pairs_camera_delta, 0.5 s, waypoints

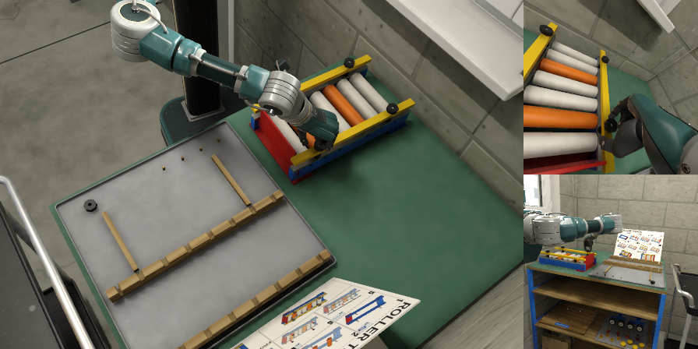R 129 -80 1107, -5 51 86, 99 -6 9, 21, tips 16 23 124, 16 75 126, 6 43 74, -10 40 66, -21 40 59. Base. Camera 1013, 5 -51 -86

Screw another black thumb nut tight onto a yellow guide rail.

position x=+17 y=-5 z=+6 rotation rx=-0.1 ry=-0.1 rz=+0.4 grip=-2 thumb thumb_x=-1 thumb_y=-1 thumb_z=+0 index index_x=-1 index_y=-5 index_z=-1 middle middle_x=+0 middle_y=+0 middle_z=+0 ring ring_x=+0 ring_y=+0 ring_z=-1 little little_x=+0 little_y=+0 little_z=+0 | base forward=+0 left=+0 turn_left=-0.1
